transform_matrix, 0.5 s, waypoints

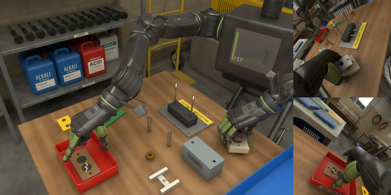R 751 -164 870, 24 -6 -97, 94 -25 24, 70, tips 15 -13 123, 15 102 125, 6 43 76, -10 41 66, -21 39 59. L 385 100 832, 0 1 -100, -59 81 1, 50, tips 16 -13 125, 21 -78 126, 4 -78 125, -12 -78 122, -28 -74 109. Base. Camera 1013 278 1416, -61 -52 -60, -65 76 0
right matrix: 0.253 0.938 0.236 0.751 0.968 -0.246 -0.057 -0.164 0.004 0.243 -0.970 0.870; gripper: 0.070; thumb: 0.015 -0.013 0.123; index: 0.015 0.102 0.125; middle: 0.006 0.043 0.076; ring: -0.010 0.041 0.066; little: -0.021 0.039 0.059
left matrix: -0.808 -0.589 -0.003 0.385 -0.589 0.808 0.005 0.100 -0.001 0.006 -1.000 0.832; gripper: 0.050; thumb: 0.016 -0.013 0.125; index: 0.021 -0.078 0.126; middle: 0.004 -0.078 0.125; ring: -0.012 -0.078 0.122; little: -0.028 -0.074 0.109
base: 0.000 0.000 0.000

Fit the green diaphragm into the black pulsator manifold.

right matrix: 0.385 0.900 0.203 0.731 0.923 -0.378 -0.076 -0.178 0.008 0.216 -0.976 0.874; gripper: 0.045; thumb: 0.015 0.007 0.119; index: 0.015 0.087 0.121; middle: 0.006 0.043 0.075; ring: -0.010 0.040 0.065; little: -0.022 0.039 0.059
left matrix: -0.808 -0.589 -0.002 0.385 -0.589 0.808 0.005 0.100 -0.001 0.006 -1.000 0.833; gripper: 0.035; thumb: 0.016 -0.043 0.118; index: 0.020 -0.061 0.122; middle: 0.004 -0.069 0.123; ring: -0.012 -0.074 0.121
